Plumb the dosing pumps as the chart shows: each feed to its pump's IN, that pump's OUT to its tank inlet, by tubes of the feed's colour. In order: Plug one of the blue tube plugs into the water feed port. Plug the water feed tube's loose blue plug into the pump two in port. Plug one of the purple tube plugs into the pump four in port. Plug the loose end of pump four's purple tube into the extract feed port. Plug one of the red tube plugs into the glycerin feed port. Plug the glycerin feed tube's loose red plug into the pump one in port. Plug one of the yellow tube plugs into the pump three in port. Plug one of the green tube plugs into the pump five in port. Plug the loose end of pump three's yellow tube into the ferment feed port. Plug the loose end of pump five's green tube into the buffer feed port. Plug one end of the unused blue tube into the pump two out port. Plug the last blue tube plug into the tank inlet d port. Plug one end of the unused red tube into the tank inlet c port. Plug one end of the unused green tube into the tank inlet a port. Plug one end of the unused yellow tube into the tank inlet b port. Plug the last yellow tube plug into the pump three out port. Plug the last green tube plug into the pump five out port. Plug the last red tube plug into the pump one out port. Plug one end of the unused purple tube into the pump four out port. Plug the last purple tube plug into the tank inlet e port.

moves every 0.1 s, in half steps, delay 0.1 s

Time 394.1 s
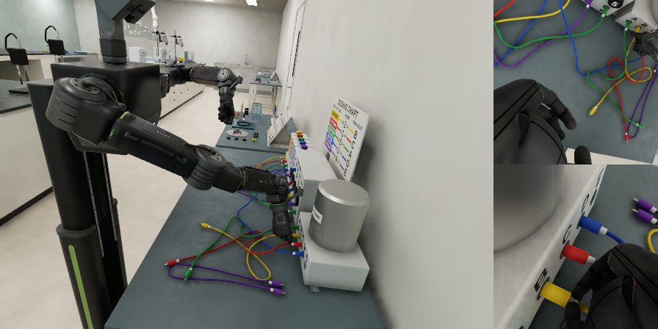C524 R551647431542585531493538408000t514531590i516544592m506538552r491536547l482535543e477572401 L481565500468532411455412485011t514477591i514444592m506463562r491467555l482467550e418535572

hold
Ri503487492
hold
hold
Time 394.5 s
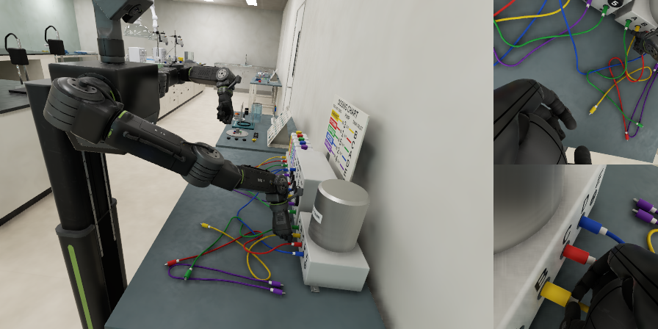C524 R551647431542585531493538408000t515531590i516545592m506538552r491536547l482535543e476572404 L480565500468532411455412485011t514477591i514444592m506463562r491467555l482467550e418535572

hold
R513500494
R505500497
R500500497
R496500498
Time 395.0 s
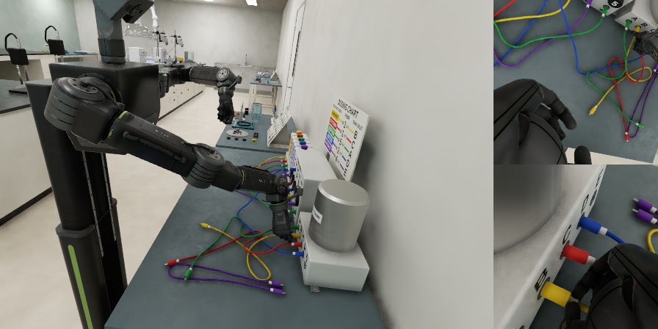C524 R551647431543585531493538408000t515531590i516545592m506538552r491536547l482535543e477573402 L480565500468532411455412485011t514477591i514444592m506463562r491467555l482467550e418535572

Rt501508496i502493495m500500502r500500501l500500501
Rt500499499i500503499m500499505r500499502l500499503
R499498498t499493500i498510500m500499507r500498507l501497505
Rt499491501i496512500r500499504l501498506
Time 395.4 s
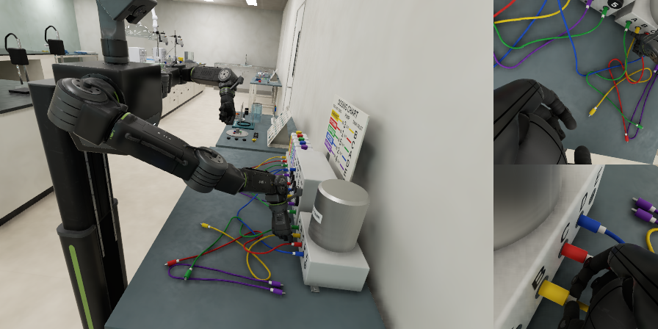C524 R550648431542585531493538408000t516531590i518545591m506538554r491536548l482535544e477573399 L482565500468532411456412485011t514477591i514444592m506463562r491467555l482467550e418535572

Rt499491501i496512500m500500505
Rt500496500i497510500r500500502
Rt500499500i497508500
Rt500501500
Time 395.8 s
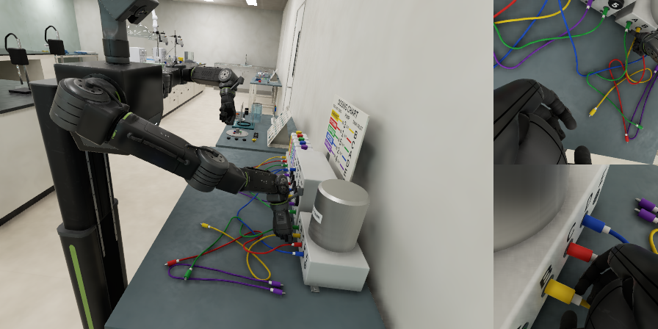C524 R551647432542585532493537408011t514522590i515554591m506537561r492535553l482533549e477573400 L482565500468531411456412485011t514477591i514444592m506463562r491467555l482467550e418535572

R490498493r500500501
R485496493
R469488495i497506501e504494465
R449476494500500500500r500499501
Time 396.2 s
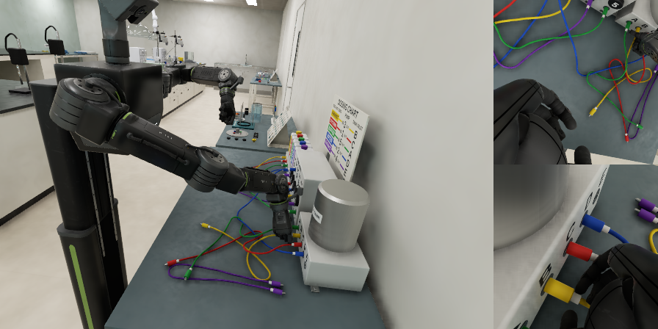C524 R551647432542585532494537407011t514523590i514556591m506537562r492535554l482533550e477573399 L482565500468532411456412485011t514477591i514444592m506463562r491467555l482467550e418535572

R437470498497486500500
R437468501497472500500i499498500
R441474503496460501500i500495500
R446476504494454499500i501495500
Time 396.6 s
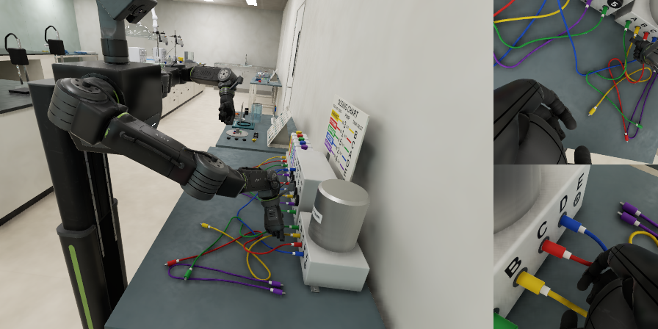C524 R542643432540585533500536407013t514523590i514561592m506537562r492534555l482533550e478571387 L481565500468532411456412485011t514477591i514444592m506463562r491467555l482467550e418534572

R451480503494452499500
R455482503493452497500e500480451
R460484502494452499500e501478457
R461486501493452497500e501478460
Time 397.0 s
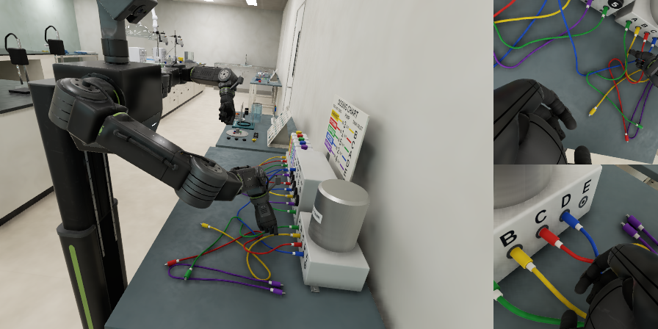C524 R534640433531586540526533409011t514523590i515556592m506537562r492534555l482533550e478569376 L481565500468531411456412485011t514477591i514444592m506463562r491467555l482467550e418534572

R464486501495454496500e498482462
R464488501495454496500e496482463
R467488502495454496500
R467490502495452496500
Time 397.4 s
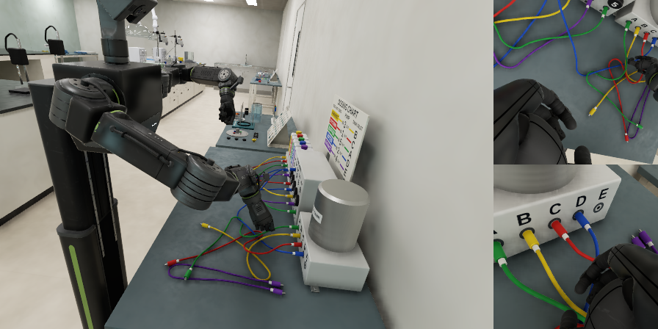C524 R527637434521587544551529419011t514523590i515556592m506537562r492534555l482533550e478565369 L481565500468532411456412485011t514477591i514444592m506463562r491467555l482467550e418534572

R470490502497452495500
R470492502497452495500
R471492501498454494500e495480469
R470494502498454494500e497476472
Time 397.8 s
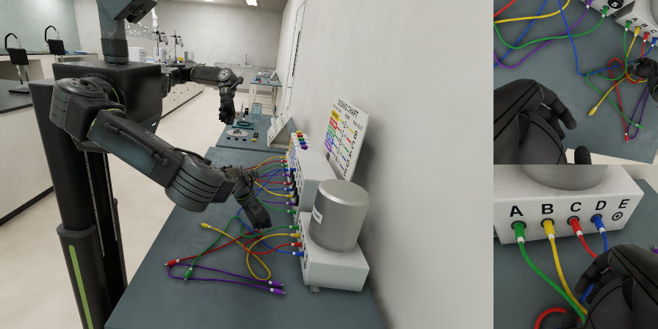C524 R522636434511588546572525436011t514523590i515556592m506537562r492534555l482533550e477563363 L481565500468532411456412485011t514477591i514444592m506463562r491467555l482467550e418534572

R470494502499454496500e496478473
R470494502499452496500
R471494501498452494500
R471494501498452494500
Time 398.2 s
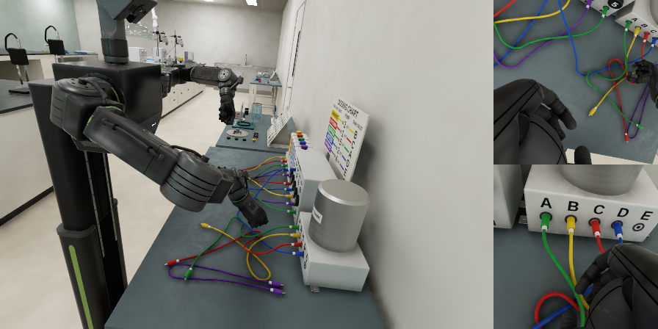C524 R517635435501589546588521458011t514523590i515556592m506537562r492534555l482533550e476559359 L481565500468532411456412485011t514477591i514444592m506463562r491467555l482467550e418534572

R471496504500454493500
R471496504501454494500e497480482
R472496503501454494500e498478484
R472496503501452494500e501476487
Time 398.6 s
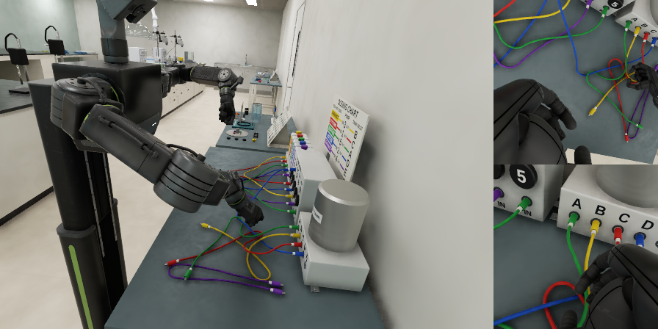C524 R512634436492589545597517484011t514523590i515556592m506537562r492534555l482533550e475557355 L481565500468532411456412485011t514477591i514444592m506463562r491467555l482467550e418534572

R471498504503452493500e499480488
R471498504503452493500e501478492
R470500502503454493500e504474495
R470500502503454493500e506476501
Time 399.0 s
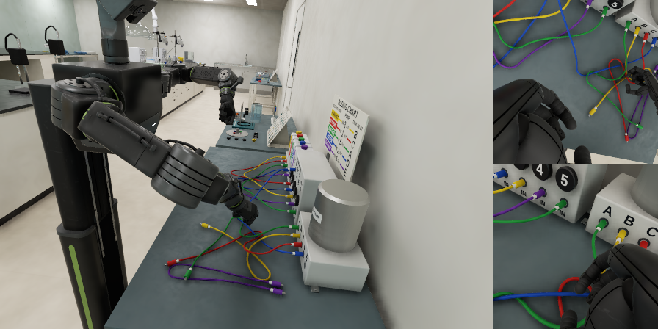C524 R507634436483589541598514512011t514523590i515556592m506537562r492534555l482533550e475553353 L481565500468532411456412485011t514477591i514444592m506463562r491467555l482467550e418534572

R469500505504454495500
R469502505504452495500
R469504505504452495500
R469506505504452495500
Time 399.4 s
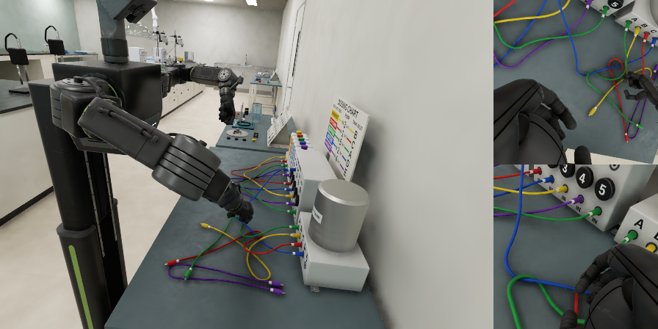C524 R502635437475589537592510539011t514523590i515556592m506537562r492534555l482533550e476549353 L481565500468532411456412485011t514477591i514444592m506463562r491467555l482467550e418534572

R467506506505454497500
R467508506505454497500
R465512506505454497500
R465516506507452495500
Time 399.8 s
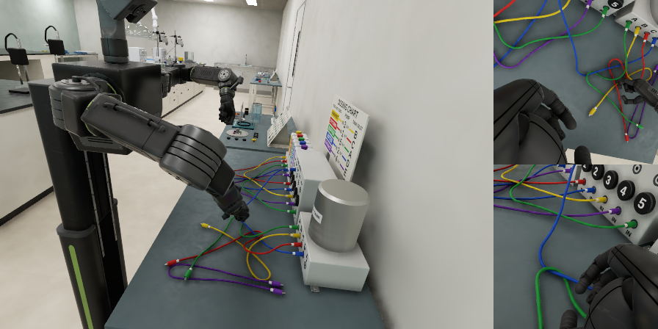C524 R496636438468589531577506563011t514523590i515556592m506537562r492534555l482533550e478546356 L481565500468532411456412485011t514477591i514444592m506463562r491467555l482467550e418534572

R463520507508452497500
R464526508506454498500
R465532510504464499500
R465538510503474498500
